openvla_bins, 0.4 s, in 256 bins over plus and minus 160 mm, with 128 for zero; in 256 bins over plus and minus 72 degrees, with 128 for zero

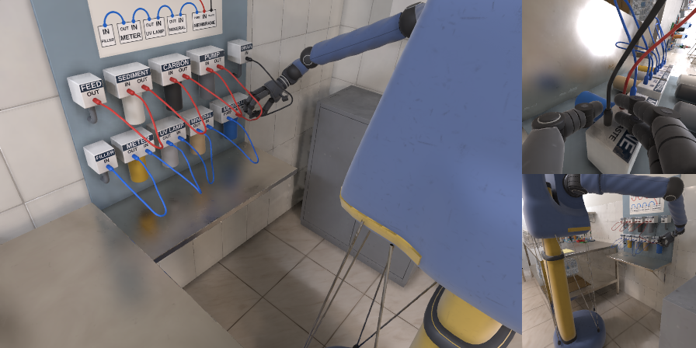R -43 -274 1536, -74 68 -4, -36 -44 -82, 17, tips 0 -21 176, 15 17 178, -15 20 178. Base. Camera 1644, 4 -82 -57

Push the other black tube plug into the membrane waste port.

128 128 128 128 128 128 47 128 128 128 128 128 128 128 128 128 128 128 128
